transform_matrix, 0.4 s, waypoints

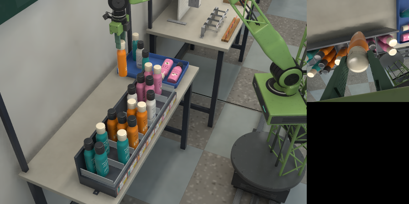R 934 90 448, 0 0 -100, -39 -92 0, 39. Base. Camera 816 1525 1374, -2 -74 -67, -100 2 0
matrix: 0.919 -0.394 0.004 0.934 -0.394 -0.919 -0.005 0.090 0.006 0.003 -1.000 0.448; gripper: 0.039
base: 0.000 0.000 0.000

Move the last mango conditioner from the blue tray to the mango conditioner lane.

matrix: 0.661 -0.750 0.002 0.933 -0.750 -0.661 -0.006 0.191 0.005 0.002 -1.000 0.445; gripper: 0.030
